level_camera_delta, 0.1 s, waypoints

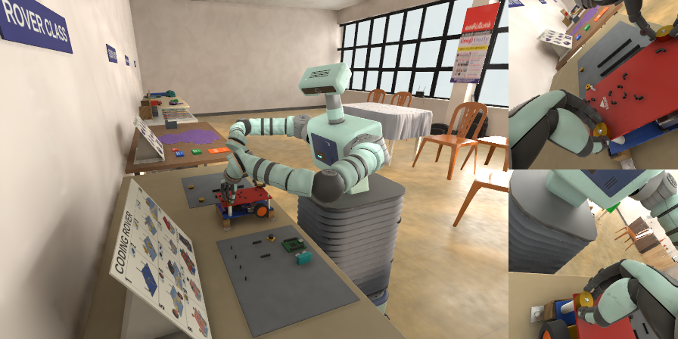R 17 459 1037, 1 100 0, 90 -1 -43, 18, tips 11 23 104, 20 54 105, 5 53 105. L -99 457 895, 0 100 0, 60 0 -80, 18, tips 13 -23 104, 20 -54 105, 5 -54 105. Base. Camera 560, 0 35 94, 100 1 0

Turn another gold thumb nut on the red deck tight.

R500500500500551500484t503514497i499494499m501495499 L500502500500499500482t503475490i498512496m499511495 B500499500
